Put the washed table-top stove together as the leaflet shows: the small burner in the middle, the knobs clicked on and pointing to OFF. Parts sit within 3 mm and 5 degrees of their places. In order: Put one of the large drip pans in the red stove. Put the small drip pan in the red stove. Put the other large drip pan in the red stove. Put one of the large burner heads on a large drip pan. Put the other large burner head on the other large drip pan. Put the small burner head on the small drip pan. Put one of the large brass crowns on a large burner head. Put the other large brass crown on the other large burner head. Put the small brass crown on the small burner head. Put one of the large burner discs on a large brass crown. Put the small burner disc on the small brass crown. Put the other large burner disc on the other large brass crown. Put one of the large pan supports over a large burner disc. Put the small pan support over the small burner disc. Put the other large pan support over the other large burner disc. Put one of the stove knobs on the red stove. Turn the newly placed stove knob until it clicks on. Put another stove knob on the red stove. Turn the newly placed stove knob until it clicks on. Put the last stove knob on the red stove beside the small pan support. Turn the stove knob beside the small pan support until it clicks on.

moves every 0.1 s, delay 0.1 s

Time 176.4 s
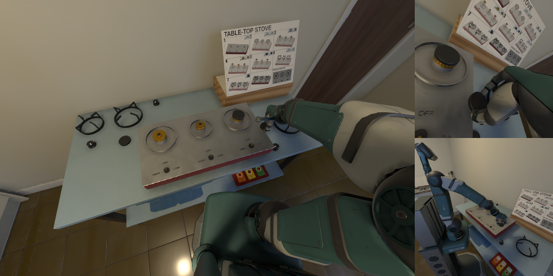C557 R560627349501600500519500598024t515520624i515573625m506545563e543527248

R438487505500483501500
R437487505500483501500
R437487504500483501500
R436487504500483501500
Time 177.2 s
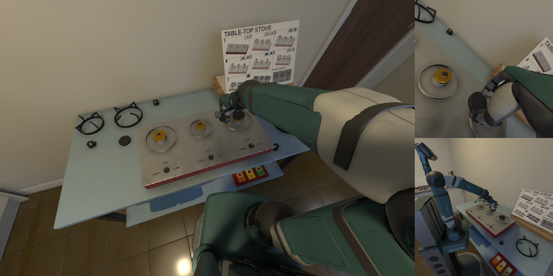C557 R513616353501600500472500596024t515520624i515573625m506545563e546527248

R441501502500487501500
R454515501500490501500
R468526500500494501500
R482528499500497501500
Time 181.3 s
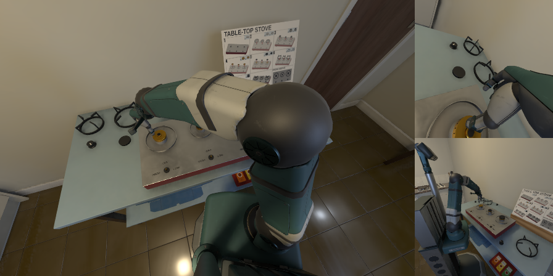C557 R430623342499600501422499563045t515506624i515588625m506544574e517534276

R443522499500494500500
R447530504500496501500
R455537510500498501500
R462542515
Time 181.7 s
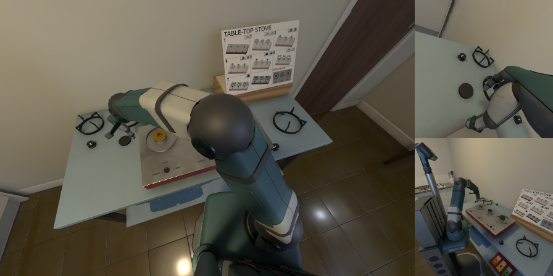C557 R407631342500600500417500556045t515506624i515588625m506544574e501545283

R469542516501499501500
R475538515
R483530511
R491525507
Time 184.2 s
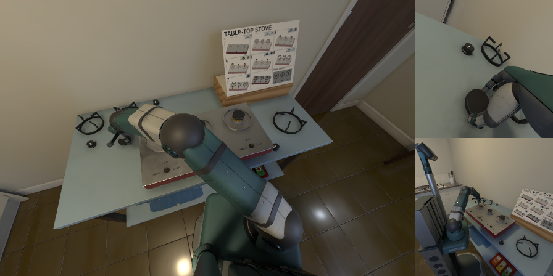C557 R392655350500600501416499555034t515513624i516581625m506544568e485565293

R524459486m500500497
R528454484
R531453483m500500497
R535454483499501499500
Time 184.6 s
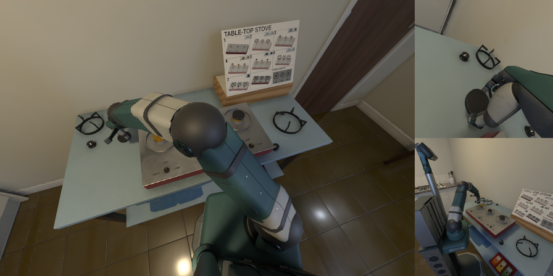C557 R402639344499600501416498555034t515513624i516581625m506544565e494552287

R541459486499502499500
R547467490499504499500m500501499
R552480495499505499500
R556493500500506499500
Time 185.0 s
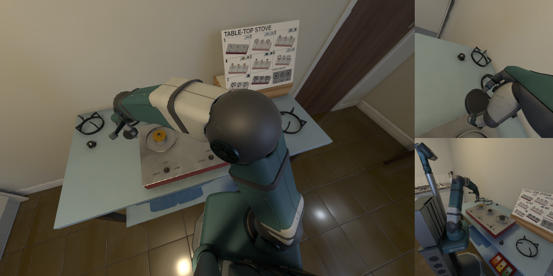C557 R419624338499600500419499558035t515513624i516581625m506544563e509538278

R554501503500507499500
R548505505500507499500
R538506505500506499500
R527508505500504499500
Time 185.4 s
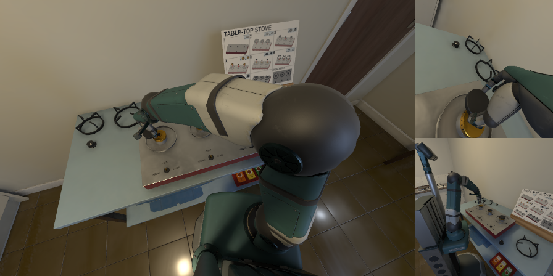C557 R439624339499600501424499565035t515513624i516581625m506545563e522531272

R516507503
R507504502
hold
hold
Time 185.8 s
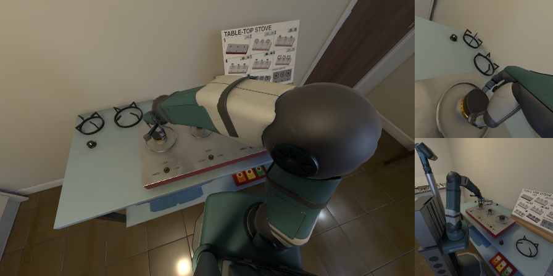C557 R445626340500600501426499567035t515513624i516581625m506545563e525530271

hold
R501499500500501500500
R501500500
R500502500501499500500
R499504501502498499500
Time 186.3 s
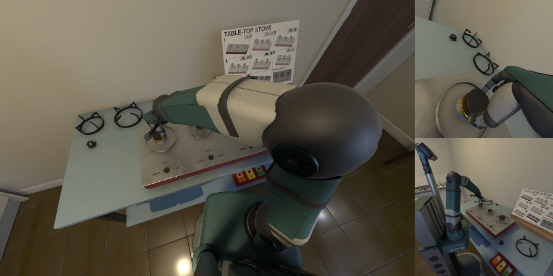C557 R445627340500600501426499568035t515513624i516581625m506545563e525530271

R500507500
R500509500
R500507500500500500500
hold
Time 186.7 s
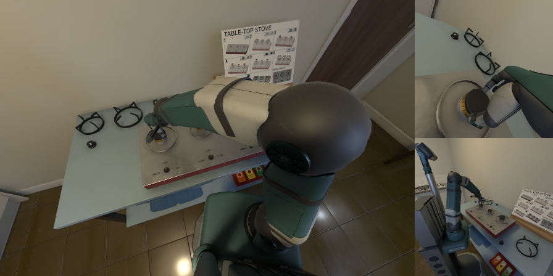C557 R445630340500600502425499566035t515513624i516581625m506545563e524531272

hold
Rt500510499i500491499
Rt500503500i500497500
Rt500499500i500501500
Rt500497500i500503500
Rt500495500i500505500
Rt500493500i500507500m500499505
Rt500495500i500504500m500499506
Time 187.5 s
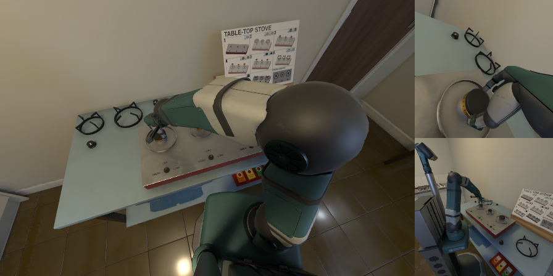C557 R445630340500600502425499566041t515509625i515586625m506545563e524531272

Rm500500506
R500498500m500500506
R500486500m500500505
R498474502501499500500t500504500i500495500m500500504
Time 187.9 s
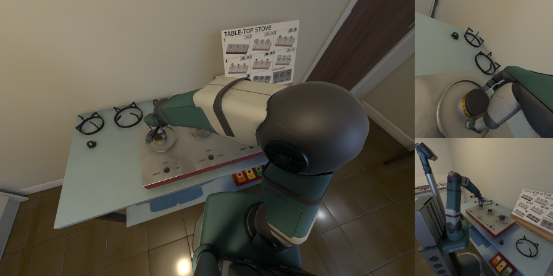C557 R445629340500600502425499566046t515505625i515588625m506544571e524531272

R488467511504497501500
R477471521506496502500t500504500
R467490530508494502500i500497500
R463511534510493502500t500506500i500493500m500500498
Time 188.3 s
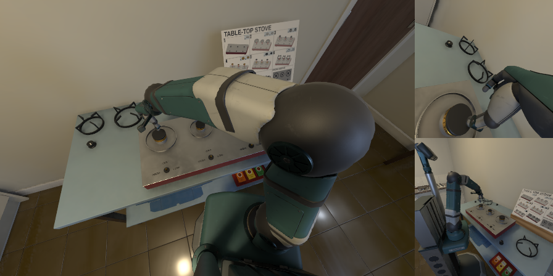C557 R438617346498600508422494563040t515509625i515584625m506544574e525531272

R461524536511493503500t500501500i500498500m499500500
R462527536511494503500i500503500m500500501
R462528535511494503500
R462528535512494503500
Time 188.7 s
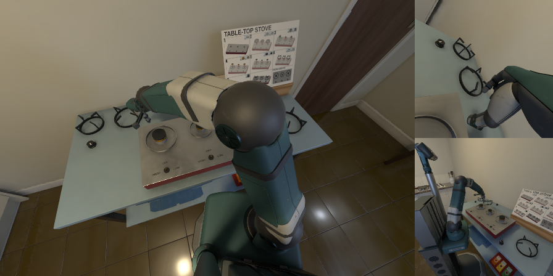C557 R423626362495598521417484553037t515510625i515582625m506544574e512539283

R462528535512494503500
R463527535512494502500
R466525532511495502500
R470522527510496502500
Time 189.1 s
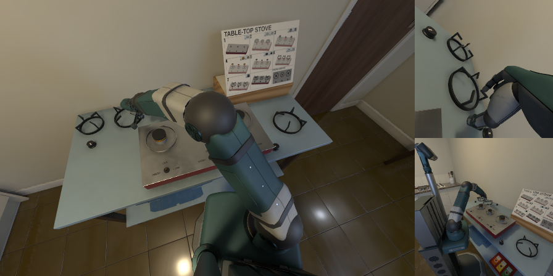C557 R407637377490593535413475543039t515510625i515584625m506544574e499552295

R478518520508497502500
R485515514506498501500
R492509507
hold
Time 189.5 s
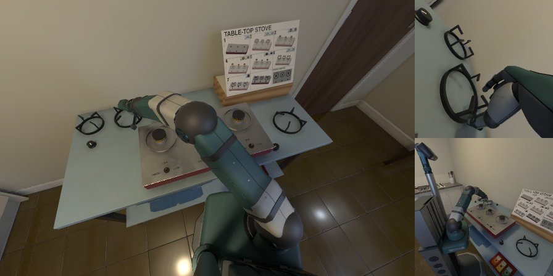C557 R399644385487589543412470537039t515510625i515584625m506544574e492564301

hold
R500500500
R500501500
R500507500
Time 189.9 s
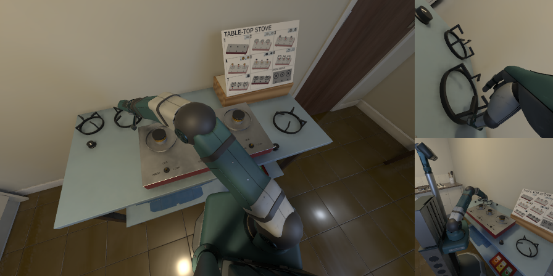C557 R398644385487589544412469536039t515510625i515584625m506544574e491566302

R500512500
R500515500501500500500
R500513500
hold
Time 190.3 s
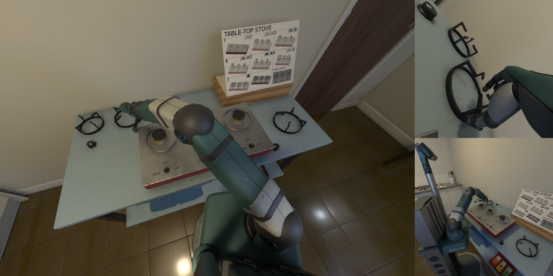C557 R398649385487589544412469536039t515510625i515584625m506544574e490567302

R500503500500500500500
hold
hold
R501499499i500499500
R502499498t500504500i500495500m500500499
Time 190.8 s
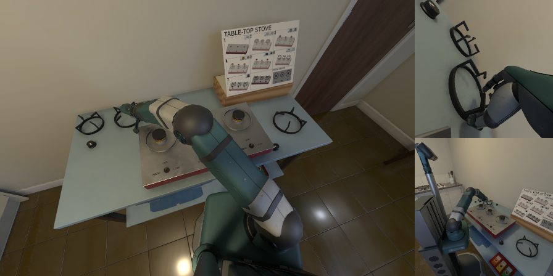C557 R398650385487589545412469536039t515510625i515584625m506544574e490569303

Rm500499500
Rt500511500i500488500
Rt500500499i500499500
Rt500503499i500495499m500500499
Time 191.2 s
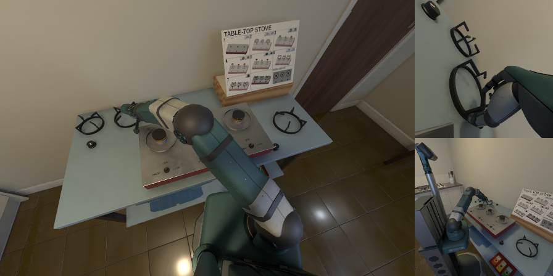C557 R399650384487589545412469536031t515515625i515578625m506543574e490568303

Rt501507499i501491499m500500497
R500499500t501511499i501487498m500500497
R501492500m500500497
R501484500t501514498i501485497m500500497
R500472500t501515498m500500497
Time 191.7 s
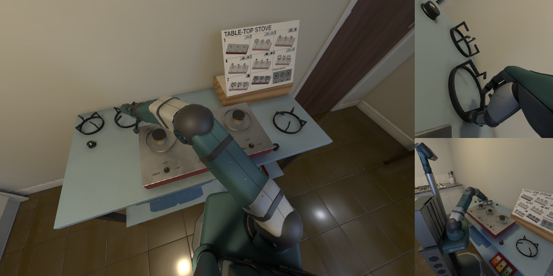C557 R399650384487589544412469536026t515517624i515575625m506543571e490567302

R500462499m500500497
R503457496m500500497
R508455493
R514456489500501501500m500500497
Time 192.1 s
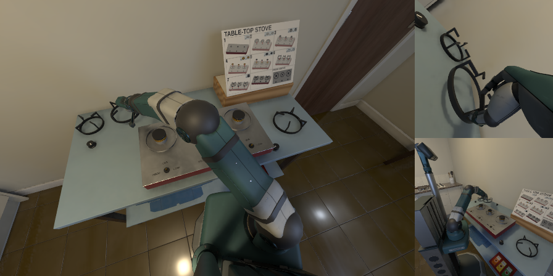C557 R399636384487589544412469536026t515517624i515574625m507543567e493561300

R520460484499501501500
R526468478
R531476474499501501500m500501498
R534484472498501501500
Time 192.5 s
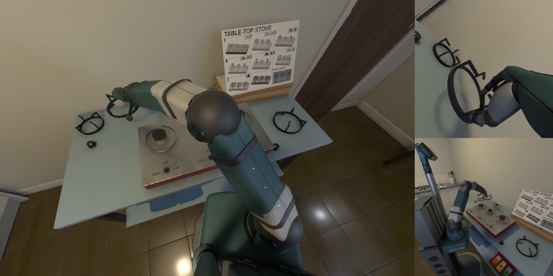C557 R407621378487589544412469537026t515517624i515574625m507543564e502549292

R536490470498501501500
R536494470498501501500
R537494470498501501500
R537494470498501500500
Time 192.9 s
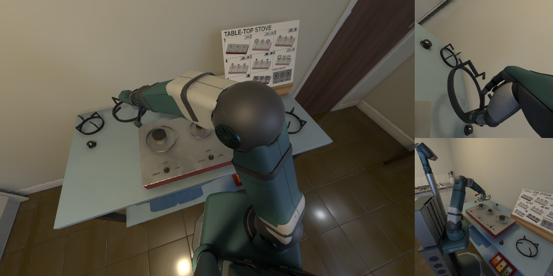C557 R421616366486590542414468539027t515517624i515574625m507544563e513538282

R537495470498501500500
R536495470498502501500
R536495470
R537495469499501501500
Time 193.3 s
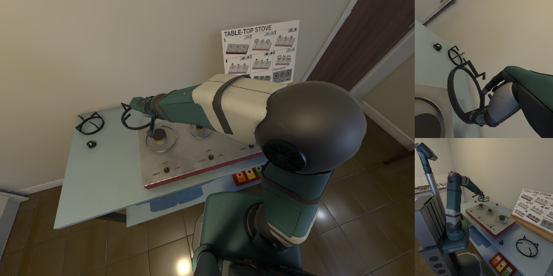C557 R436614353487590541415469542027t515517624i515574625m507544563e526530271

R537495469498501500500
R536497470498502500500
R534501472498502501500
R527513478
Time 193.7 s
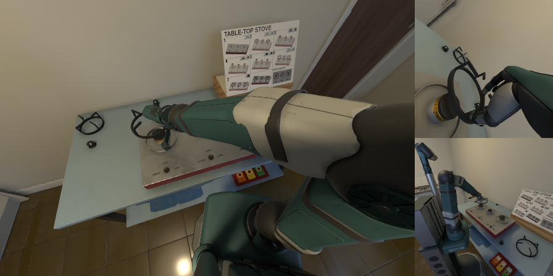C557 R451612341487591539416469544027t515517624i515574625m507544563e539527259

R518524485
R508528493
R502522498
R500512500
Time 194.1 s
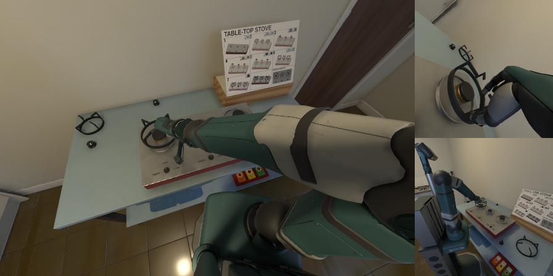C557 R459621334487591538416469545027t515517624i515574625m507544563e542527256

hold
hold
hold
R499503499500500501500
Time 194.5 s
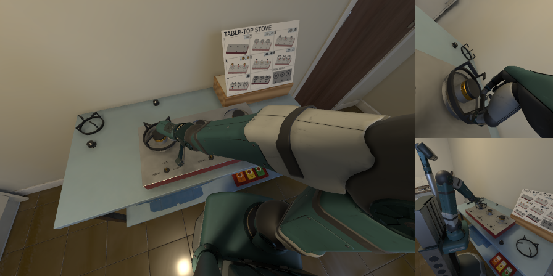C557 R459624334487591538416469545027t515517624i515574625m507544563e540527258

R497508498
R497510498499500501500
R499510499500500501500
R500509498
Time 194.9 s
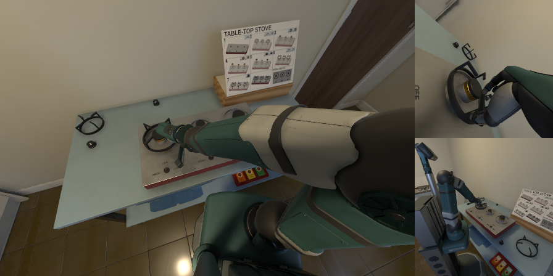C557 R458627334487592537417469546027t515517624i515574625m507544563e538527259

R500507497
R499503497
hold
hold
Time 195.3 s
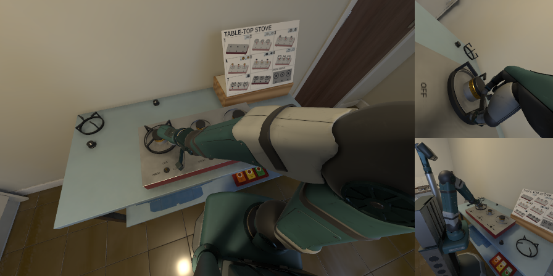C557 R458630333486592538417469545027t515517624i515574625m507544563e536527261

hold
R500500499500500500500t501508499i501493499
Rt500499500i501500500
Rt500498500i500502500
R500500500t500496500i500504500
Rt500493500i499508500m500499503
